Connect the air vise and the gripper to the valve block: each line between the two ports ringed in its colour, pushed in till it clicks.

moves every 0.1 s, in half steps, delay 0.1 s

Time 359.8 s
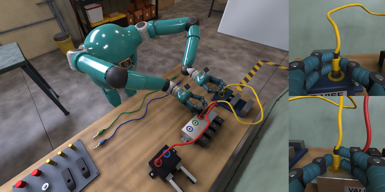C548 R559632338573505431432494427007t500486644i512510646m488511646e463586350 L589632366560503420420509441007t500511644i512488646m488486646e567585469

R501516498 L500518500
R501504498 L502506501
R501498498 L502500501
R501494498 L500496500
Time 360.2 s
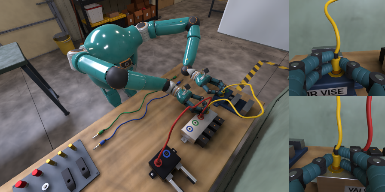C548 R559632338573507432432493427007t500486644i512510645m488511646e463585349 L589632366560505420420509441007t500511644i512488646m488487646e567584470

L500496500
hold
hold
hold
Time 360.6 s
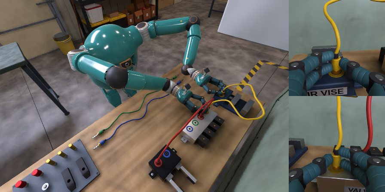C548 R559631338573508432432493427007t500486644i512509645m488511646e462584349 L589632366560506420420508441007t500511644i512488645m488487646e567583470

hold
hold
hold
hold
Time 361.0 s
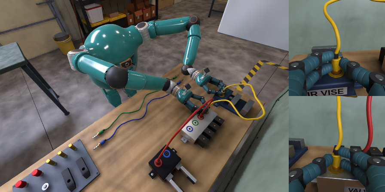C548 R559631338573508432432493427007t500486644i512509645m488511646e462584349 L589632366560506420420508441007t500511644i512488645m488487646e567583470

hold
hold
hold
hold
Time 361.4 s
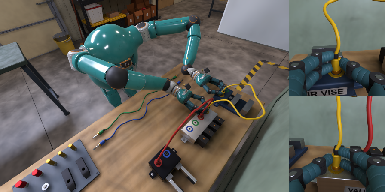C548 R559631338573508432432493427007t500486644i512509645m488511646e462584349 L589632366560506420420508441007t500511644i512488645m488487646e567583470

hold
hold
hold
hold
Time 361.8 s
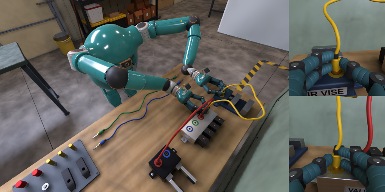C548 R559631338573508432432493427007t500486644i512509645m488511646e462584349 L589632366560506420420508441007t500511644i512488645m488487646e567583470

R497496501 L499498502
R494496504t500521489i500485493m500483492 L498498506t500479489i500516493m500519492
R482490514t500506496i500499498m500498497 L490494515t500496497i500502498m500504497
R462480526t500492501i500512501m500510501 L478486530500502500500t500510501i500491501m500492500
R435464531t500488501i500515501m500515501 L464472544501506503500t500513501i500488501m500489500
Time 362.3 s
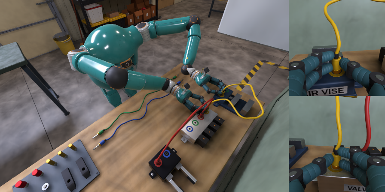C548 R557630340573508432432493427001t500489642i512508644m488508644e462584349 L588631367560506420420508441006t500511644i512489645m488488645e567583471

R417460522502496501500 L460468549502514505500t500515503i500487502m500487502
R408458499507480498500m500508501 L465464542505530508500t500508501i500493501m500493501
R401462480511460498500t500498501 L469464537511542511500
R397468472516446497500 L469466531517548511500
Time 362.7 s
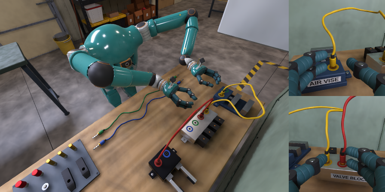C548 R539621342579509440440497420031t500475645i512523646m488524646e451573341 L580624377546510412411506454032t500525646i512476647m488476647e567578486

R396476469516442497500e300470431 L470470527521550508500
R398484465515442501500 L473476526524548505500
R398486464509444505500 L474482524526546504500
R393490462498450516500 L473484520530544501500
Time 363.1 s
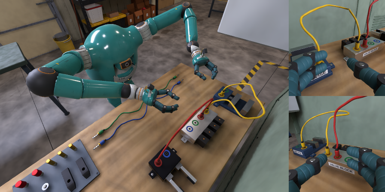C548 R518615337597512477476507403032t500475646i512524646m488524647e411566326 L573618382512526404401505488032t500525645i512476647m488476647e562574505

R389496460487458529500 L473488520534544496500
R393498460477466538500 L471488519535542492500
R402498461467470543500 L471492519538540491500
R411498464463472548500 L468492518538536489500e506488472
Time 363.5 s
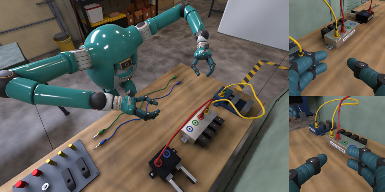C548 R496614330595532503505493400032t500475646i512524646m488524647e374570330 L566616387485549414402507521032t500525645i512476647m488476647e560573510

R418500467462472550500 L468496518540534485500
R424500469464472550500 L468500518541530481500
R428500471468472552500 L466500515543528478500
R429502473471474555500 L464502516542526473500
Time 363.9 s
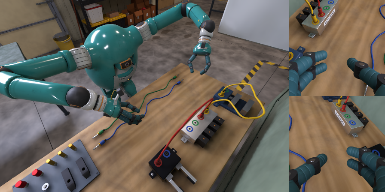C548 R478615323576564508531473409032t500475646i512524646m488524647e362569336 L559615391474573437411508546032t500525645i512476647m488476647e562570503

R429506473474474558500 L463506518542522473500
R427508472477478560500 L461510519540522473500
R425510472481482561500 L461514519541522471500
R419516471485486563500 L459520519541520471500
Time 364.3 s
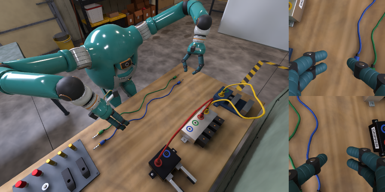C548 R459617316537593503560478423032t500475646i512524646m488524647e366564335 L550618397485594470424508565032t500525645i512476647m488476647e562563488

R415522470487492562500 L457526518540518473500e488466429
R418530469491498552500 L461532517538516474500
R423536471493500542500 L466536517534512477500
R439542479496500526500 L474542512523508485500
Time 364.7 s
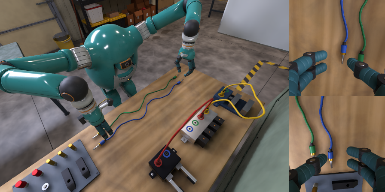C548 R441623309500600496567497426032t500475646i512524646m488524647e370563334 L543624401502600499434502575032t500525645i512476647m488476647e560558474

R460542487499500513500 L485540507511504493500
R481528495 L492528505
R494510498499500502500
hold
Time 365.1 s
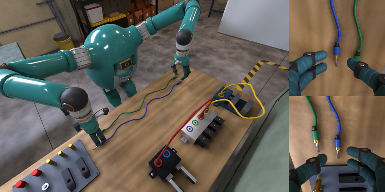C548 R435629308495600496567501426032t500475646i512524646m488524647e368565334 L541630402506600504435501576032t500525645i512476647m488476647e560559470

hold
R504518501t500504500i500497500m500497500 L503516499t500497500i500503500m500503500
R507534503t500504499i500498500 L504532500502498501500t500496499i500503499m500503499
R507546503498500499500t500514495i500490497m500489497 L502544501t500487496i500511497m500510497
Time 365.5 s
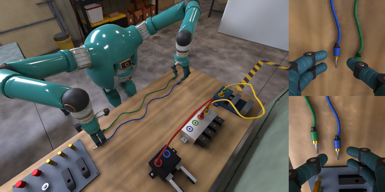C548 R435632308494600496567501426029t500477646i512523646m488523647e369565334 L541632402505600504435500576030t500524645i512477647m488477647e560559470

R506548502t500503500i500499500m500498500 L503546499t500498500i500502500m500501500
R501546503t500511497i500492498m500491498 L500542500t500489497i500509498m500509498e504512491
R502538501t500495502i500501501m500502501 L500534500t500504502i500498501m500498501e501506492
R502528501i500501501 L500524500t500494499i500505499m500504499
